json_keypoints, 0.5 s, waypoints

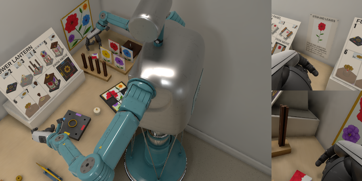R 571 -315 61, -18 32 -93, 87 49 0, 40, tips 15 9 125, 15 84 125, 7 44 74. L 461 371 204, 44 -65 -61, -83 -56 0, 39, tips 15 -10 125, 15 -83 126, 6 -44 74. Base. Camera -170 765 1279, 23 -56 -80, -93 -36 -2
{"right": {"points": [592.9, -353.3, 172.3, 544.7, -329.5, 60.9, 596.9, -299.8, 60.9], "thumb": [14.8, 8.9, 124.6], "index": [15.1, 84.4, 125.2], "middle": [6.6, 43.6, 73.8]}, "left": {"points": [408.2, 449.6, 277.7, 437.2, 354.9, 203.8, 485.6, 387.7, 204.0], "thumb": [14.8, -10.1, 124.6], "index": [15.2, -83.3, 125.7], "middle": [6.3, -43.9, 74.5]}, "base": [0.0, 0.0, 0.000]}

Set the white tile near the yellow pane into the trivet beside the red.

{"right": {"points": [583.7, -333.9, 124.8, 535.7, -309.9, 13.4, 587.7, -280.3, 13.4], "thumb": [14.8, 8.8, 124.6], "index": [15.2, 83.9, 125.2], "middle": [6.6, 43.1, 73.4]}, "left": {"points": [408.2, 449.5, 277.6, 437.1, 354.7, 203.7, 485.9, 387.8, 203.9], "thumb": [14.7, -10.2, 124.6], "index": [15.3, -83.5, 125.7], "middle": [6.3, -43.9, 74.6]}}
